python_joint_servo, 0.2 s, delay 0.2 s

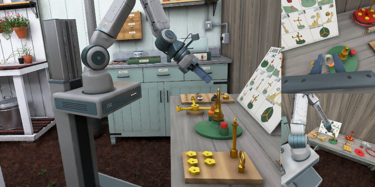R joints -57 32 -61 134 129 33 60, 571 59 181, 71 13 -69, 18 -98 0, 28. Torso joints 525. Base. Camera 810 -814 365, -52 82 -25, 85 52 -7
arm.servo_j([-0.990, 0.552, -1.060, 2.334, 2.257, 0.583, 1.042])
arm.gripper.move(0.028)
torso.move(0.525)
base.move(0.000, 0.000, 0.000)

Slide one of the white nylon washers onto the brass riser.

arm.servo_j([-0.913, 0.617, -1.087, 2.295, 2.319, 0.583, 1.096])
arm.gripper.move(0.022)
